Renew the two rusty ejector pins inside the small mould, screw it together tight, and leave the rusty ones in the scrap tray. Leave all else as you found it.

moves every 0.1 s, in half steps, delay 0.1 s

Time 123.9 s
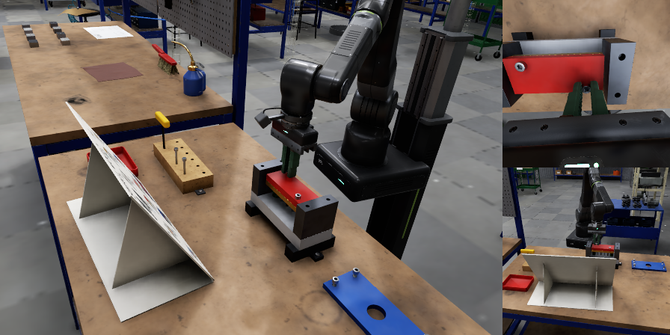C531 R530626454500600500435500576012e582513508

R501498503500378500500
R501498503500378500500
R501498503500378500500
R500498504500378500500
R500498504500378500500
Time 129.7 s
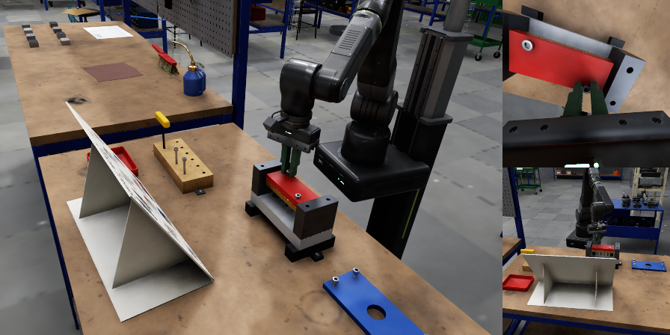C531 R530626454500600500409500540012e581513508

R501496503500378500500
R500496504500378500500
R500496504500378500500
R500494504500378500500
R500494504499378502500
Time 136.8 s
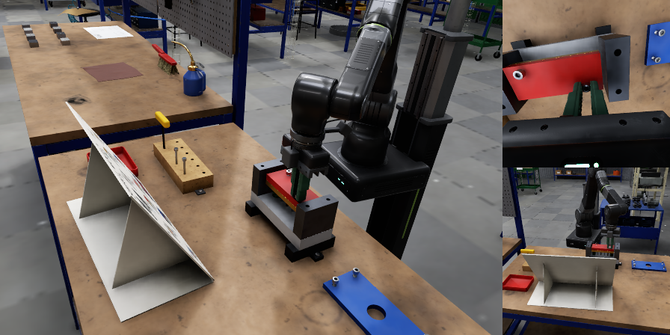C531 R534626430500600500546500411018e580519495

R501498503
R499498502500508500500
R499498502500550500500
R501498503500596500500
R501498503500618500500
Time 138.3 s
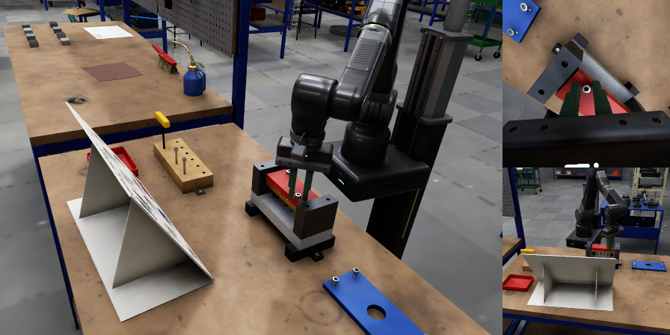C531 R534626430500600500405500532019e580519494

R501498503500622500500
R501498503499622502500
R501498503499622502500
R501498503500622500500
R501498503498622499500
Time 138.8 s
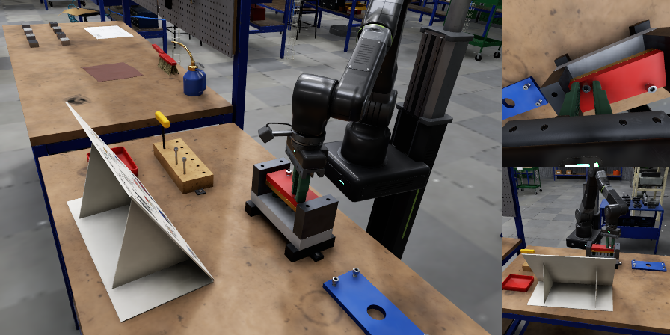C531 R534626430500600500499500600019e580519494

R501500503500622500500
R501498503500622500500
R499498502500622500500
R501498503499614502489
R501500503499574502500
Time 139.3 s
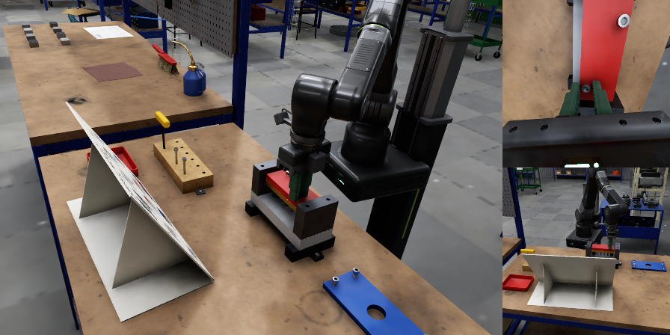C531 R534626430500600500584500554019e580519494

R501498503
hold
hold
R501498503500500500500
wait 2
R501498503500450500500
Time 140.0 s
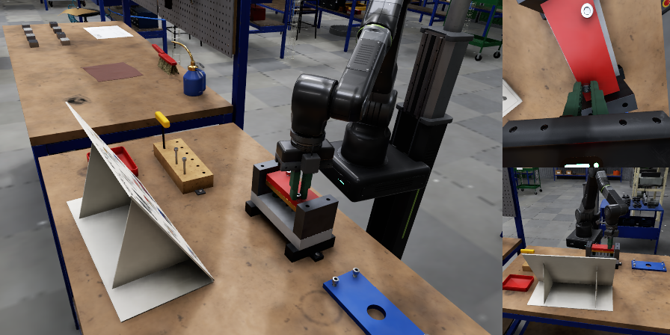C531 R534626430500600500597500525012e580519494

R501498503500400500500
R501498503500380500500
R501498503500380500500
R501498503500378500500
R501498503500378500500
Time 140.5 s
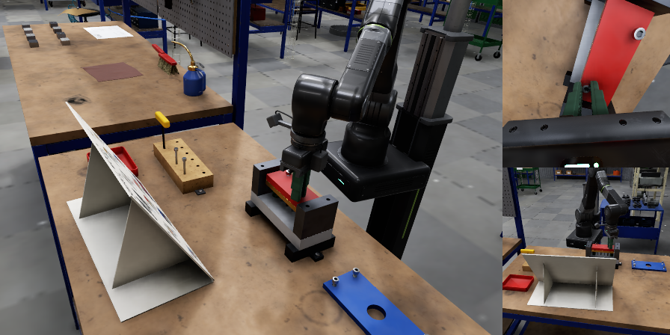C531 R534626430500600500550500586012e580519494

R501498503500378500500
R501498503500378500500
R501498503500378500500
R501498503500378500500
R501498503500378500500
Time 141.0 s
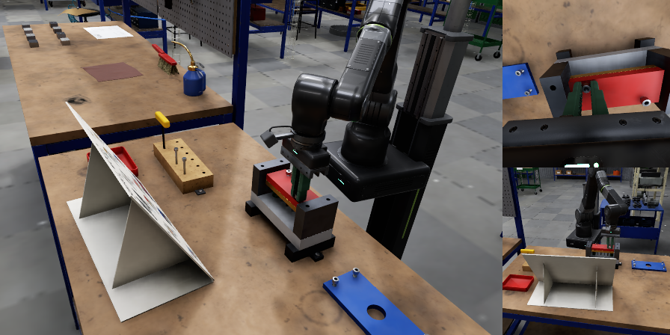C531 R534626430500600500444500583012e580519494

R501498503500378500500
R501498503500378500500
R501498503500376500500
R501498503500376500500
R501498503500378500500
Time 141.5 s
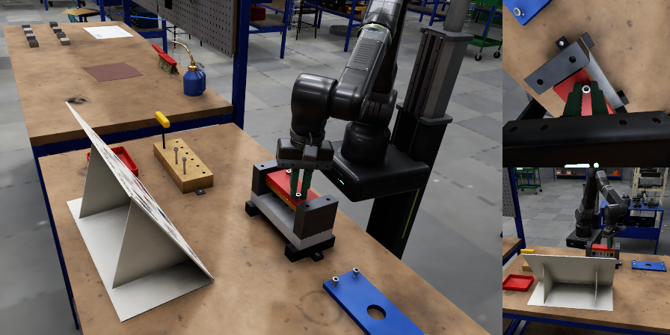C531 R534626430500600500401500485012e580519494

R501498503500378500500
R501498503500378500500
R501498503500378500500
R501498503500378500500
R503498504500378500500
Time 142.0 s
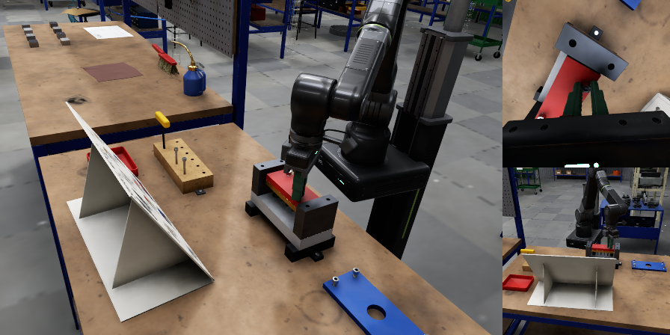C531 R534626430500600500471500404012e580519494

R503498504500386500510
R503498504500428500507
R501498503500472500500
hold
R501498503500508500500
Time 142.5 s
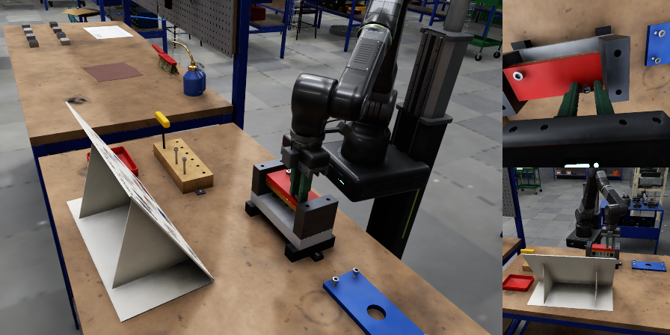C531 R534626430500600500546500411019e580519494

R501498503500552500500
R501498503500596500500
R501498503500618500500
R501498503500622500500
R501498503500622500500
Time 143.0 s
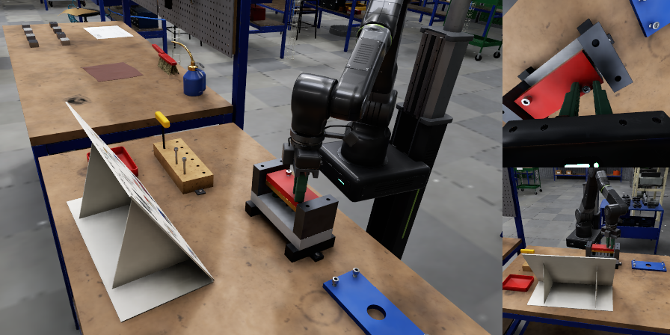C531 R534626430500600500479500402019e580519494

R501498503500622500500
R501498503500622500500
R500498504500622500500
R500498504500622500500
R501500503500622500500
